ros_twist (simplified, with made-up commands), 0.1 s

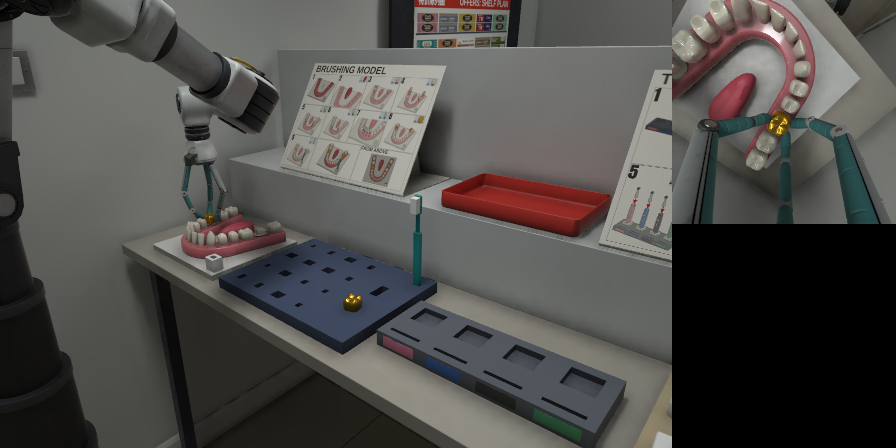R 579 11 40, 0 0 -100, 21 98 0, 24, tips 0 -28 200, 11 9 202, -10 9 202. Base. Camera -445 -721 466, 88 32 -36, 33 -94 -3

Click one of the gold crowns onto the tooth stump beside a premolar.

twist: {linear: {x: 0.000, y: 0.000, z: -0.013}, angular: {x: 0.00, y: 0.00, z: 0.00}}
gripper: {position: 0.009}
thumb: {thumb_x: 0.000, thumb_y: 0.000, thumb_z: 0.000}
index: {index_x: 0.000, index_y: 0.000, index_z: 0.000}
middle: {middle_x: 0.000, middle_y: 0.000, middle_z: 0.000}
cmd_vel: {linear: {x: 0.000, y: 0.000}, angular: {z: 0.00}}
